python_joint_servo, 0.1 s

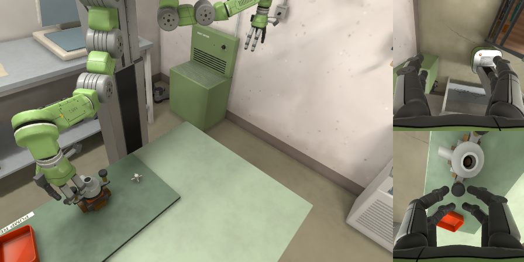R joints 63 6 35 69 123 144 51, 284 -605 122, -1 0 -100, 99 16 0, 33, tips 19 -25 147, 18 24 147, -18 14 144, -18 -14 144. L joints 39 -7 94 31 108 162 158, 418 473 288, 0 0 -100, 0 -100 0, 126, tips 18 74 147, 18 -74 147, -18 -74 147, -18 74 147. Torso joints 804. Base. Camera 775 -781 745, -35 67 -65, 85 52 8
right.servo_j([1.108, 0.113, 0.606, 1.210, 2.150, 2.506, 0.887])
right.gripper.move(0.033)
right.move_thumb(0.019, -0.025, 0.147)
right.move_index(0.018, 0.024, 0.147)
right.move_middle(-0.018, 0.014, 0.144)
right.move_ring(-0.018, -0.014, 0.144)
left.servo_j([0.688, -0.126, 1.642, 0.535, 1.877, 2.829, 2.758])
left.gripper.move(0.126)
left.move_thumb(0.018, 0.074, 0.147)
left.move_index(0.018, -0.074, 0.147)
left.move_middle(-0.018, -0.074, 0.147)
left.move_ring(-0.018, 0.074, 0.147)
torso.move(0.804)
base.move(0.000, 0.000, 0.000)

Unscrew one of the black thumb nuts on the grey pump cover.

right.servo_j([1.127, 0.135, 0.528, 1.291, 2.105, 2.566, 1.363])
right.move_middle(-0.018, 0.023, 0.146)
right.move_ring(-0.018, -0.023, 0.146)
